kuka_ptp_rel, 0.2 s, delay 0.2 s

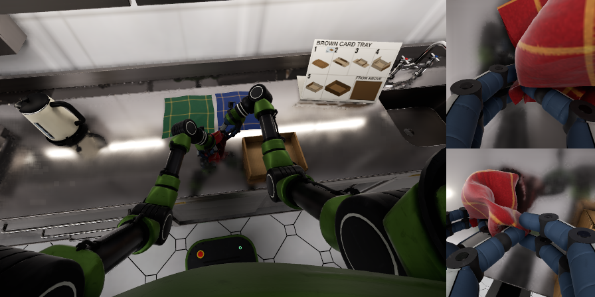R joints 1 23 73 56 -103 89, 589 -104 103, -4 26 -96, 17 -95 -26, 0, tips 0 -3 144, 12 7 145, -12 4 147. L joints -18 16 74 38 -79 104, 543 2 18, 1 1 -100, 0 -100 -1, 0, tips 0 8 144, 12 -4 147, -12 -3 146. Torso joints 785. Base. Camera 99 -10 873, 48 -7 -88, -15 -99 0

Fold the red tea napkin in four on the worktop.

R: PTP_REL {A1 -0.44, A2 -0.03, A3 1.12, A4 -0.85, A5 -0.14, A6 0.47}
L: PTP_REL {A1 0.87, A2 -0.54, A3 2.40, A4 -0.06, A5 -1.73, A6 0.20}
